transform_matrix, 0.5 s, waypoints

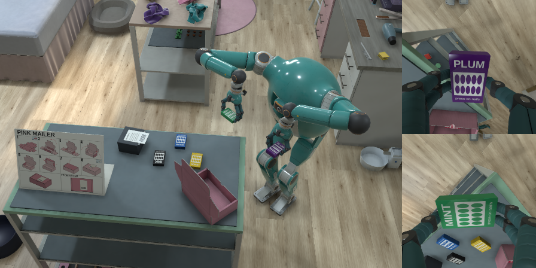R 385 -159 976, 18 0 -98, 0 100 0, 86, tips 0 -54 145, 12 49 147, -12 49 147. L 387 162 977, 18 -1 -98, -1 100 -1, 51, tips 0 33 145, 12 -35 146, -12 -34 147. Base. Camera 1529 884 2467, -46 -51 -73, -75 67 0
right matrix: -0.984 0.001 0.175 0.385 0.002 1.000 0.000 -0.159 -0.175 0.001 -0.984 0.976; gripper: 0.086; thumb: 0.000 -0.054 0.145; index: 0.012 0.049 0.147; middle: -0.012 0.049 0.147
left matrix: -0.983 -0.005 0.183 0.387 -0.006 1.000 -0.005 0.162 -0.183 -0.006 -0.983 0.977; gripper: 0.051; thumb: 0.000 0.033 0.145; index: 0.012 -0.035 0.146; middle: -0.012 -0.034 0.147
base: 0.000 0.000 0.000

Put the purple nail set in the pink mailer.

right matrix: -0.985 0.001 0.175 0.386 0.001 1.000 0.000 -0.159 -0.175 0.000 -0.985 0.976; gripper: 0.071; thumb: 0.000 -0.044 0.145; index: 0.012 0.041 0.147; middle: -0.012 0.040 0.147
left matrix: -0.983 -0.005 0.182 0.388 -0.006 1.000 -0.005 0.162 -0.182 -0.007 -0.983 0.977; gripper: 0.037; thumb: 0.000 0.024 0.143; index: 0.012 -0.029 0.146; middle: -0.012 -0.025 0.145
base: 0.019 0.078 -0.025
